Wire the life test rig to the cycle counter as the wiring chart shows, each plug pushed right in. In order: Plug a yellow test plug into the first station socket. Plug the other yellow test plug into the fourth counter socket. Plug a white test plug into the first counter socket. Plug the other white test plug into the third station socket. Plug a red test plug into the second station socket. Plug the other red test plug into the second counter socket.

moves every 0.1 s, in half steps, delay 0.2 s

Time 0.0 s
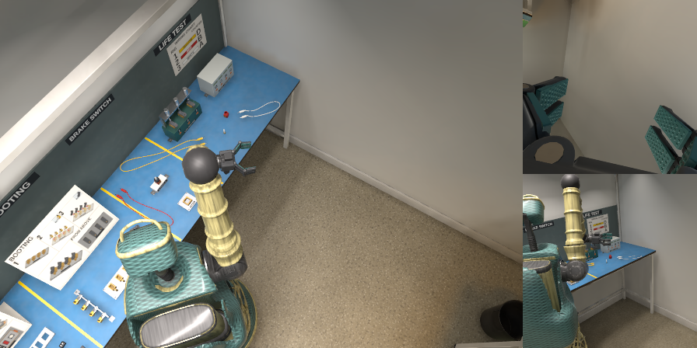C565 R484866451598507517484492598112e447757385

hold
B500500497
B500500490
B500500481
B500500471
R502500499 B500500461
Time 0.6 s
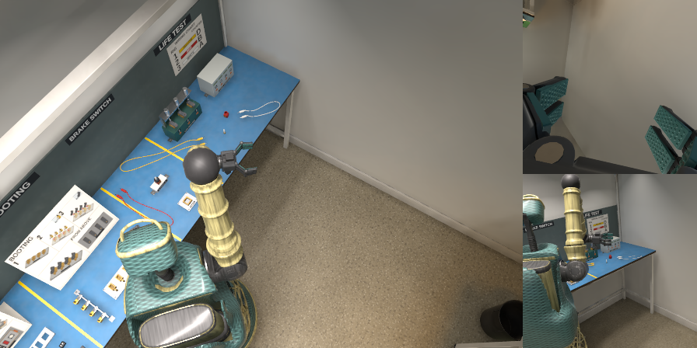C565 R486866449599507515486492599112e448757385

R503500497 B500500453
B500500445
B500500439
B500500432
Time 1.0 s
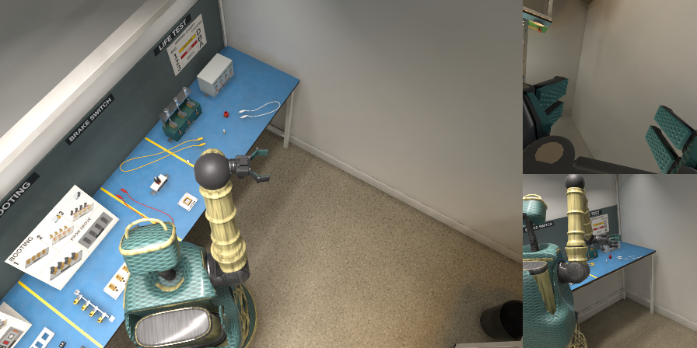C565 R504866439600507503498492600112e457757380

B500500426
R501498497 B500500422
B500500420
B500500419
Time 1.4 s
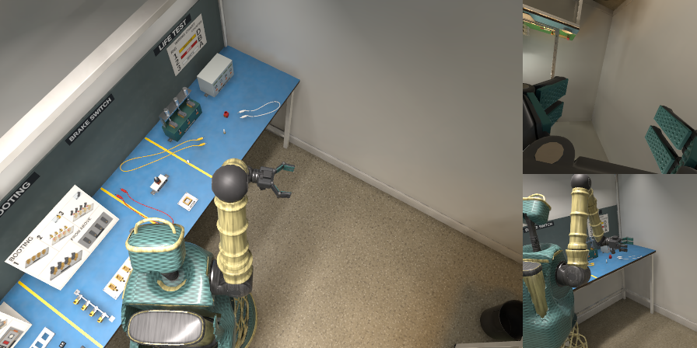C565 R530866416598507482519492598112e471757370

R498500501 B500500418
B500500420
B500500422
B500500424
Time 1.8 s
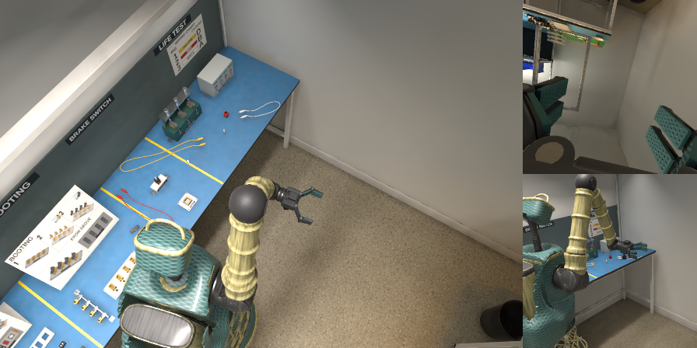C565 R553866384591507459542492591112e484757353

B500500429
B500500435
B500500441
R499500503 B500500449
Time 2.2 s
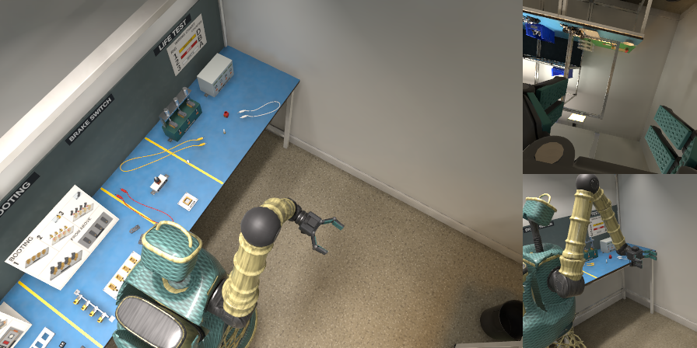C565 R567866351579507440561492579112e493757335

B500500457
B500500465
R499498503 B500500475
B500500485
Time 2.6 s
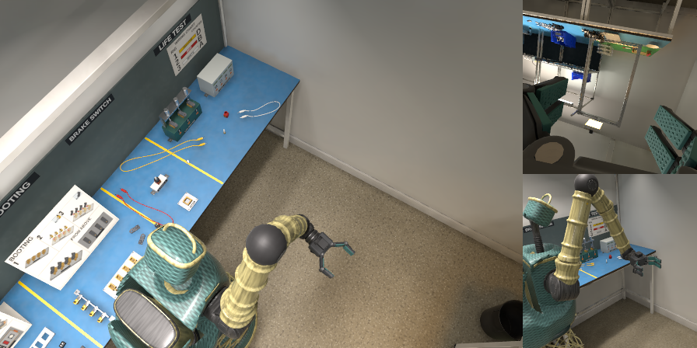C565 R572866328570507429572492569112e497757322

R498500505
hold
B501500501
B503500500
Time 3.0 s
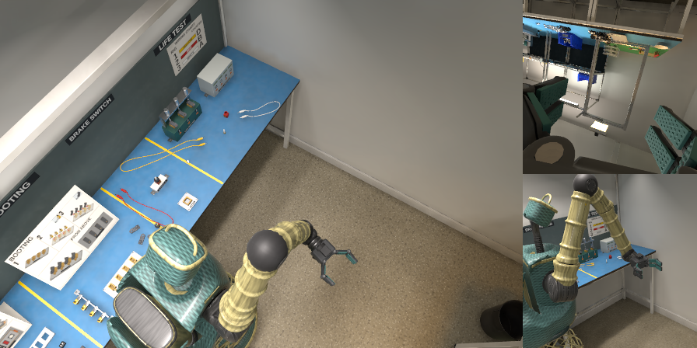C565 R573866322567507426574492567112e498757318

B504500500
B504500500
B505500500
B506500500
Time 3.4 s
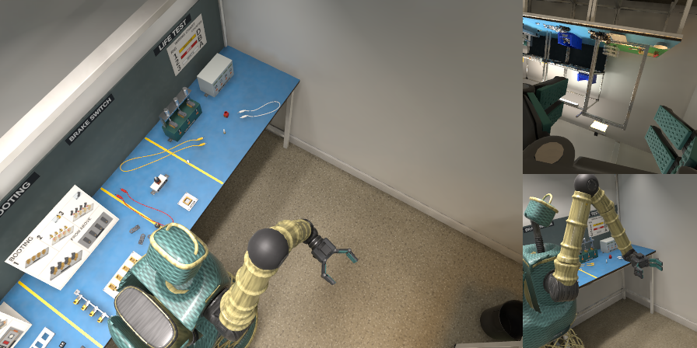C565 R574866323567507426574492567112e498757319

B507500500
B507500500
B508500500
B509500500
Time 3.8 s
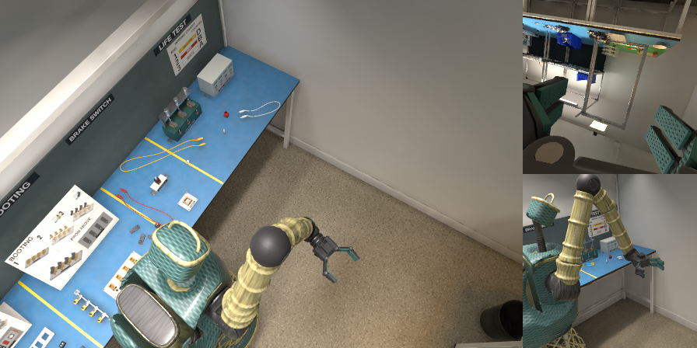C565 R576866325567507426574492567112e500757321

B509500500
B509500500
B510500500
B511500500
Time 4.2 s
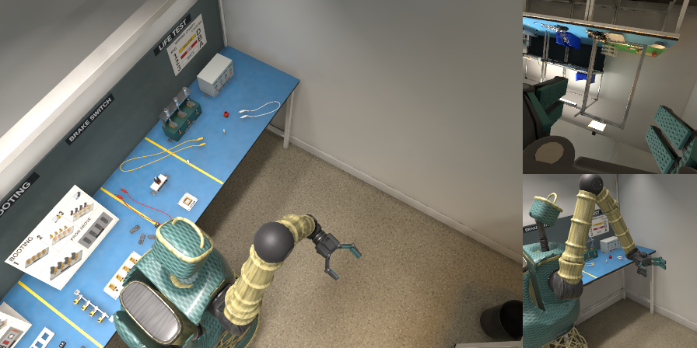C565 R578866328567507426574492567112e503757324

B511500500
B511500500
B511500500
B511500500
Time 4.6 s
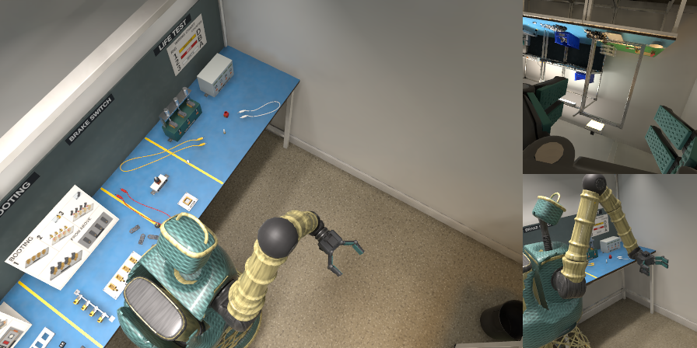C565 R581866331567507426574492567112e505757327

B510500500
B510500500
B511500500
B510500500
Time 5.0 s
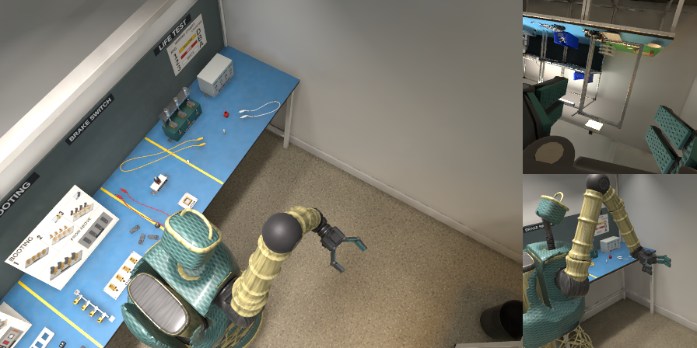C565 R584866335567507426574492567112e509757330

B509500500
B509500500
B509500499
B508500500
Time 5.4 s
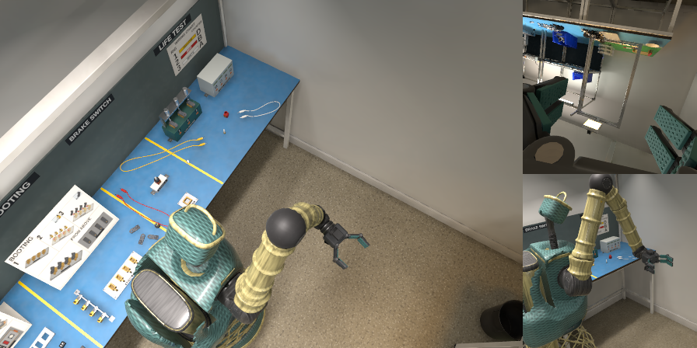C565 R587866338567507426574492567112e511757334

B507500500
B506500500
B506500500
B505500500
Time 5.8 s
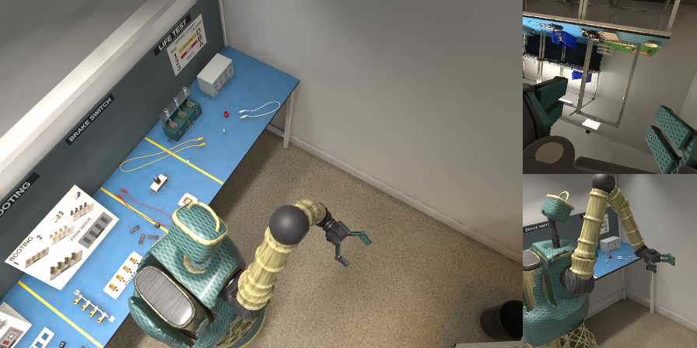C565 R589866340567507426574492566112e514757336

B504500500
B503500500
hold
hold
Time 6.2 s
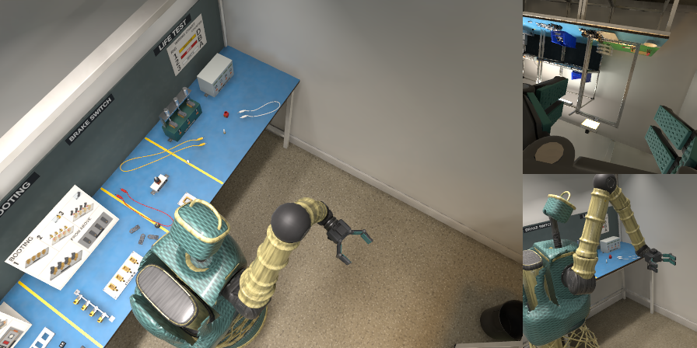C565 R590866342567507426574492566112e515757338

hold
hold
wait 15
B500500498
B500500495
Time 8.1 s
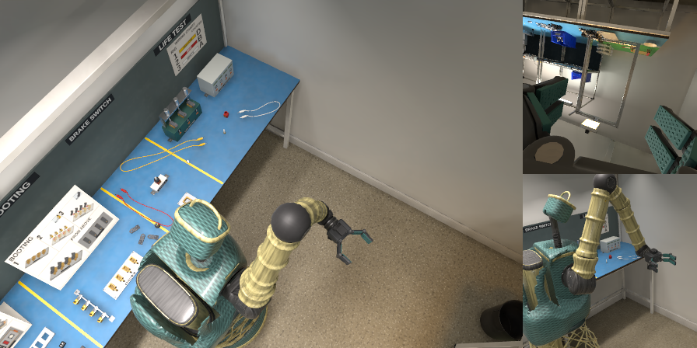C565 R590866342567507426574492566112e515757338

B500500492
B500500492
hold
hold
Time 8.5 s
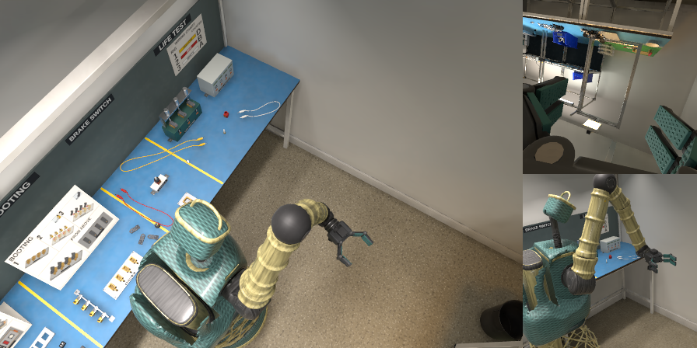C565 R591866339566507425575492565112e516757337

hold
hold
hold
hold
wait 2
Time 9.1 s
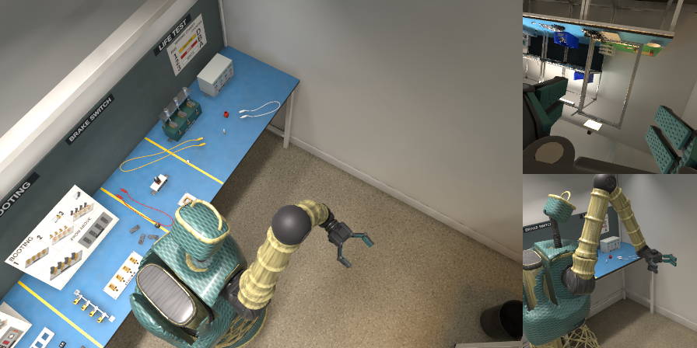C565 R591866339565507425576492565112e516757336

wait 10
B497500500
B486500500
B471500500
B459500500
B456500500
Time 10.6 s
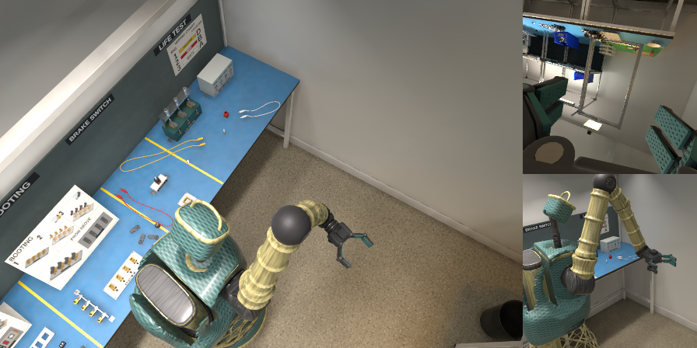C565 R590866338565507425576493565112e514757335

B460500500
B473500500
B489500497
B498500488
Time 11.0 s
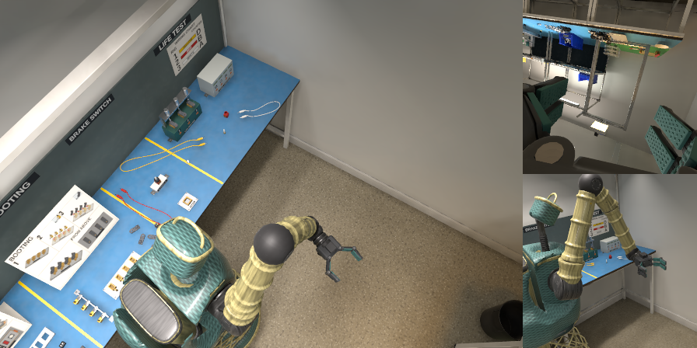C565 R577865324565507425576492565112e502757322

B500500477
B500500474
B500500484
B500500495
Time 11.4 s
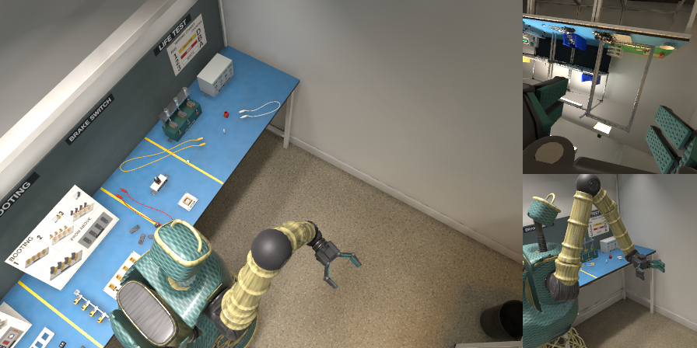C565 R576866317563507423578493562112e501757317

B501500499
B501500497
B500500495
B500500493
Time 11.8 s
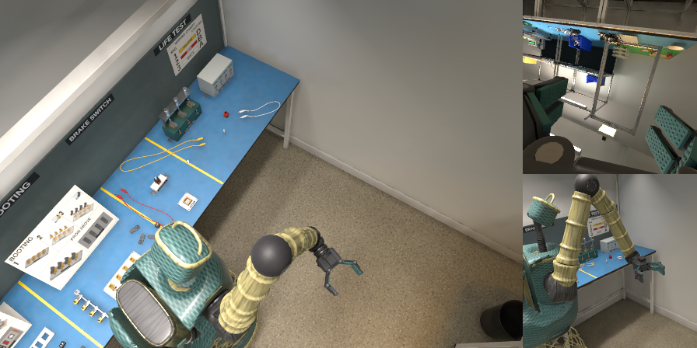C565 R576866312560507421580492560112e501757314

B500500492
B500500491
B500500490
B500500488
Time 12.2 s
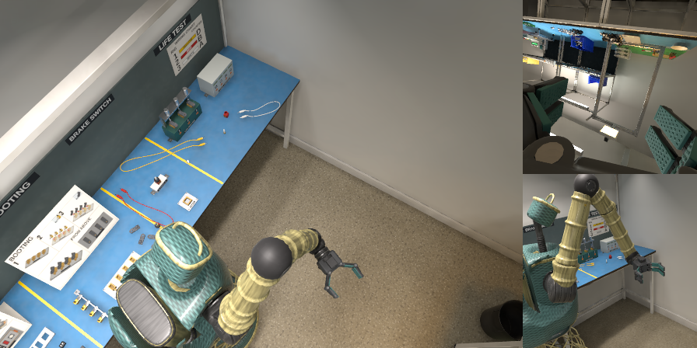C565 R576866309559507420581492558112e501757312

B500500487
B500500486
B500500485
B500500484
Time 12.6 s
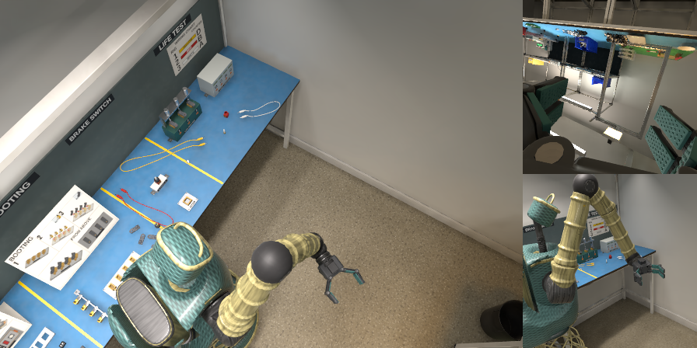C565 R576866303556507418583492556112e501757309

B500500484
B500500483
B500500483
B500500482
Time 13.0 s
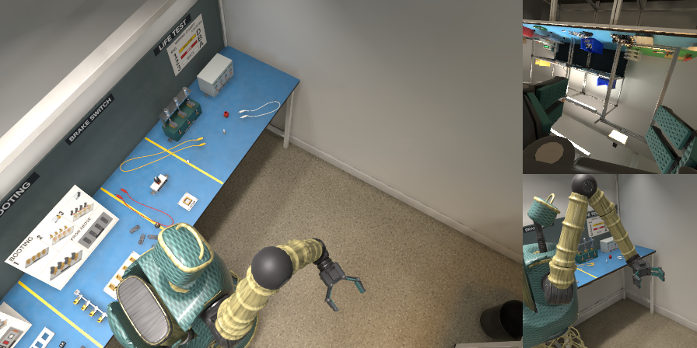C565 R576866295552507415585492552112e501757305

B500500482
B500500482
B500500483
B500500482
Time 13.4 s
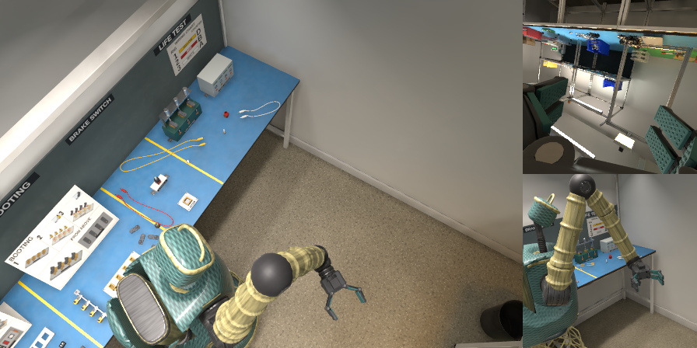C565 R575866287548507412588492547112e501757301

B500500483
B500500484
B500500484
B500500485
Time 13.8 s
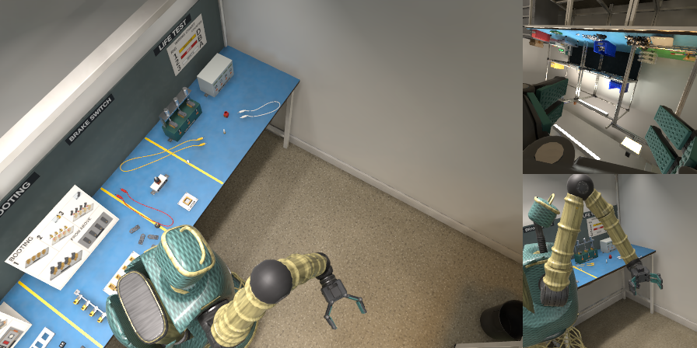C565 R573866278543507410590492542112e500757296

B500500486
B500500487
B500500488
B500500489
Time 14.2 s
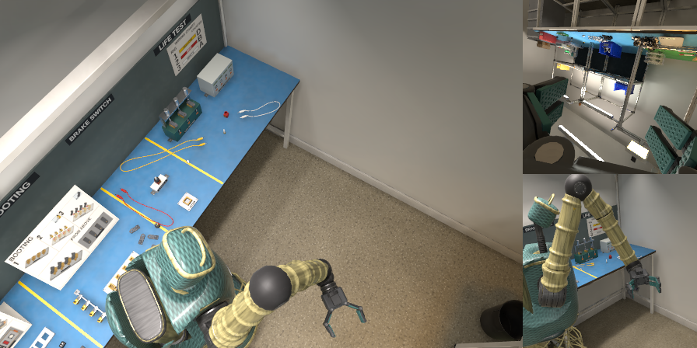C565 R572866271539507408592492538112e500757292

B500500490
B500500492
B500500493
B500500494
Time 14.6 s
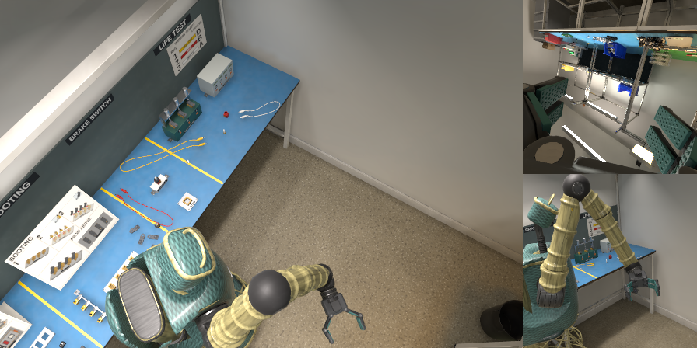C565 R570866266536507407593492535112e499757289

B500500496
hold
hold
hold
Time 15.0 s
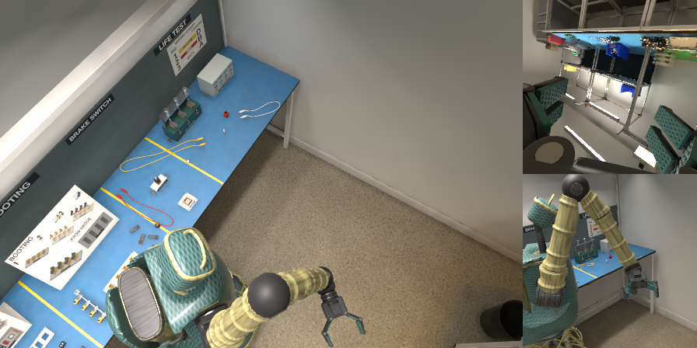C565 R570866263534507406594492534112e499757288

hold
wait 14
B501500501
B507500507
B517500517
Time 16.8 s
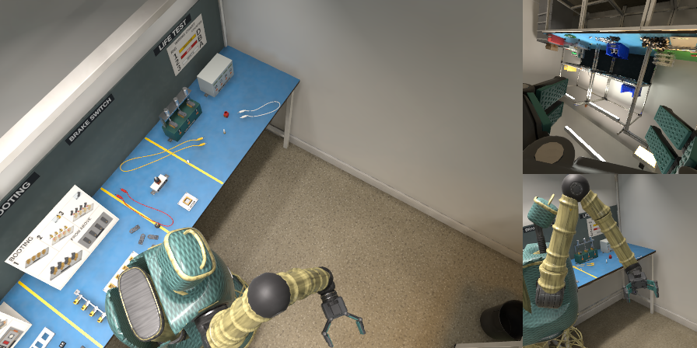C565 R570866263534507406594492534112e499757288

B528501527
R507502508 B538501537
B548502545
B555503552
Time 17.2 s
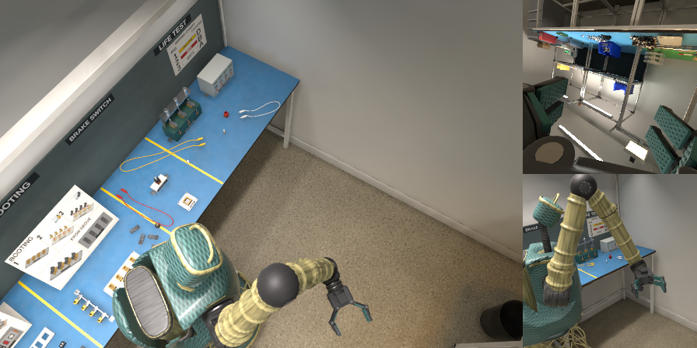C565 R580866277540507409592492539112e505757295

B561503558
R500500506 B565504561
R499500504 B567504563
B567504562
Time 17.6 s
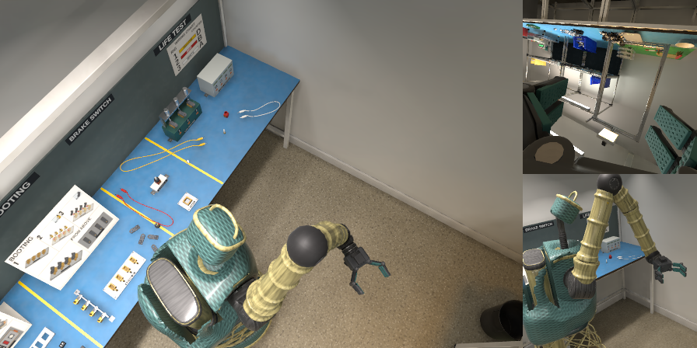C565 R604866317554507416584492553112e526757321

B567504563
B563504559
B558503553
B551502547
